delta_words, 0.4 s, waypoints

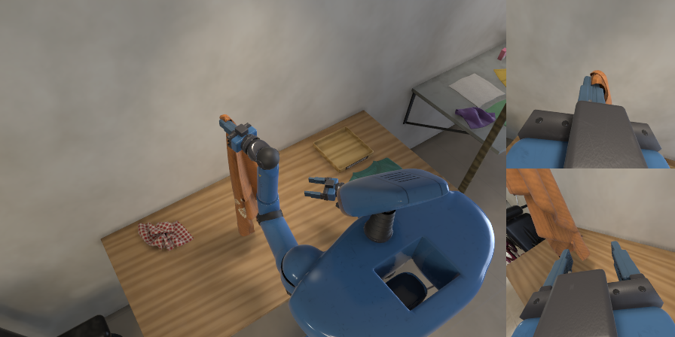R 203 1535 1168, -93 19 31, 31 0 95, 70. L -136 1048 1085, -68 -3 73, 73 -1 68, 2. Base. Camera 2741, -2 77 64, 100 3 0

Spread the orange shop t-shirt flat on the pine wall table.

R right 25 down 5 near 20 tipaway 0 L right 6 up 14 away 4 tipaway 0 close 2 B500500500
